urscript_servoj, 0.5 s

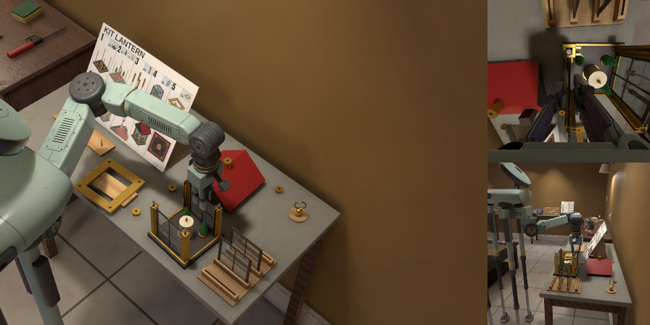R joints -24 101 79 114 76 95 10, 586 -247 127, 1 0 -100, -98 20 0, 16. Torso joints 618. Base. Camera -303 -812 1504, 59 30 -75, 54 -84 8
servoj([-0.4161, 1.7679, 1.3862, 1.9887, 1.3210, 1.6608, 0.1692])
rq_move(221)
set_torso([0.618])
set_base([0.000, 0.000, 0.0000])

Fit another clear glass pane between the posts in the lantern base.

servoj([-0.4144, 1.7880, 1.3579, 1.9750, 1.2924, 1.6811, 0.1722])
